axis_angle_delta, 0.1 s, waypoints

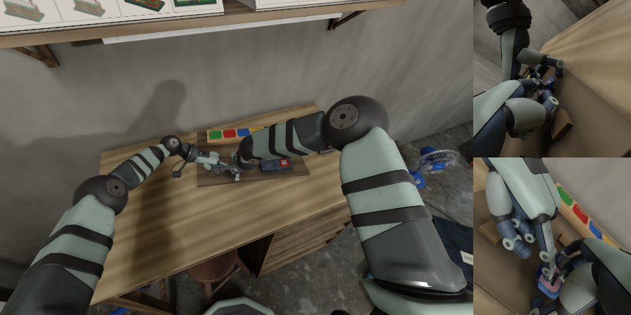R 579 -64 9, -1 10 -100, 100 -5 -1, 36, tips 12 6 94, 13 73 94, 5 36 62, -9 34 55. L 589 -2 1, -3 -29 -96, 4 96 -29, 0, tips 27 -65 79, 25 -102 97, 5 -34 54, -8 -32 49. Base. Head -8 48. Camera 128 -9 590, 66 -9 -74, -14 -99 0

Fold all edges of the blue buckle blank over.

right position: 0.0 0.0 -0.8; rotation: -0.11 0.96 0.28 0.6; gripper: 2.7; thumb: 0.1 0.7 -0.3; index: 0.0 -0.7 -0.3; middle: 0.0 0.0 0.0; ring: 0.0 0.0 0.0
left position: -0.2 -0.2 -1.6; rotation: 0.96 0.27 -0.04 2.0; thumb: 0.0 0.0 0.0; index: -0.1 1.6 0.7; middle: 0.0 0.0 0.1; ring: 0.0 0.0 0.0
base: 0.0 0.0 0.0
head: -0.4 -0.3
